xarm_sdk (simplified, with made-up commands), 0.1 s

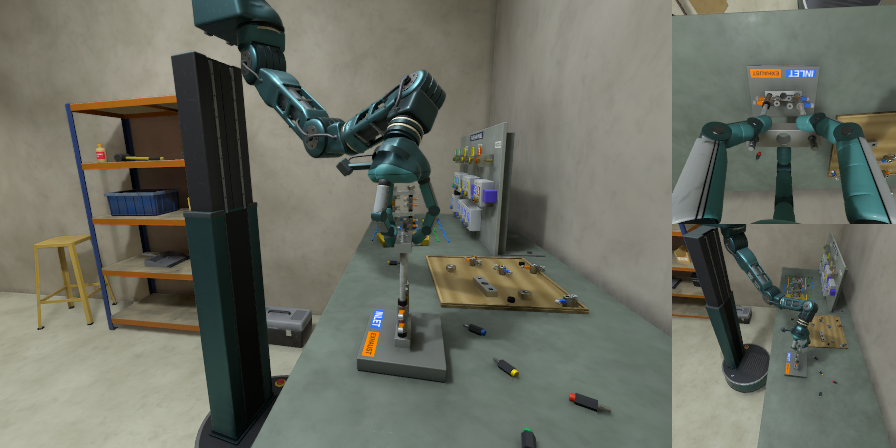R 527 -303 208, 2 1 -100, 38 92 2, 35, tips 0 -25 152, 22 13 152, -23 13 152. Base. Camera 627 -833 342, -37 91 -20, 93 37 -3
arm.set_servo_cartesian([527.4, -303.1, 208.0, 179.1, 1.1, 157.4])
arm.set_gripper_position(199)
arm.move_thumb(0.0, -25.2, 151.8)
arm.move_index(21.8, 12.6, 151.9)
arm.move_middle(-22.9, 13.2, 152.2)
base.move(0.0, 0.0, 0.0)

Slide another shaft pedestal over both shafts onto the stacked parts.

arm.set_servo_cartesian([526.6, -303.4, 183.0, 176.2, 6.7, 157.2])
arm.set_gripper_position(113)
arm.move_thumb(0.0, -22.6, 151.1)
arm.move_index(18.7, 10.7, 150.9)
arm.move_middle(-17.7, 9.7, 150.3)
base.move(0.2, 0.0, 0.0)
